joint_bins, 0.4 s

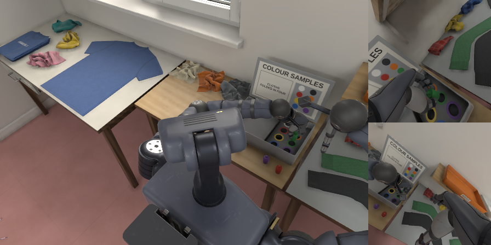R joints 122 50 -84 123 -91 93 -107, 443 -162 352, 0 0 -100, 100 0 0, 96, tips 15 -12 123, 21 106 124, 4 106 125, -13 107 122, -28 104 102. L joints 71 17 -71 90 46 -75 44, 597 -30 110, -1 -1 -100, -91 41 0, 19, tips 15 -29 124, 24 -63 125, 6 -63 125, -10 -43 56, -22 -42 51. Torso joints 603. Base. Camera -165 -187 1006, 45 49 -75, 64 -76 -11

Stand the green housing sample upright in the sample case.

128 128 128 128 128 128 128 255 128 128 128 128 128 128 128 128 128 128 128 128 128 128 128 123 128 126 126 123 133 128 12 128 128 128 128 128 128 128 128 128 128 128 128 128 128 128 128 128 128 128
